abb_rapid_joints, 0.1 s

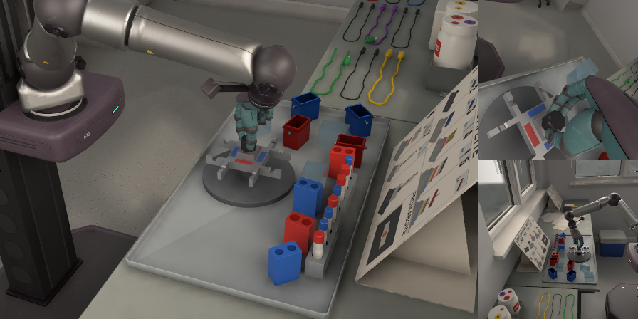R joints 40 51 54 73 -6 89 -115, 525 -11 102, 0 -1 -100, -54 84 0, 23, tips 15 29 124, 24 66 125, 6 67 125, -9 40 60, -21 40 54. Torso joints 549. Base. Camera 882 -968 778, -30 76 -58, 93 36 -1
MoveAbsJ [39.8,51.3,53.7,73.4,-6.4,89.2,-114.6], vmax, fine, tool0;
g_MoveTo 22.5;
Set_thumb [15.2,28.9,123.8];
Set_index [24.2,66.0,125.4];
Set_middle [6.4,66.9,125.1];
Set_ring [-9.5,40.2,59.5];
Set_little [-21.2,39.7,54.0];
Set_torso [548.6];
Set_base [0.0,0.0,0.0];

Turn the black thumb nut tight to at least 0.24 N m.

MoveAbsJ [47.0,44.6,52.4,83.8,2.7,71.4,-99.9], vmax, fine, tool0;
g_MoveTo 7.2;
Set_thumb [16.2,46.9,117.8];
Set_index [22.2,54.0,122.4];
Set_middle [5.4,56.9,122.1];
Set_ring [-9.5,40.1,57.5];
Set_little [-21.2,40.7,52.0];
Set_base [0.1,0.1,0.0];
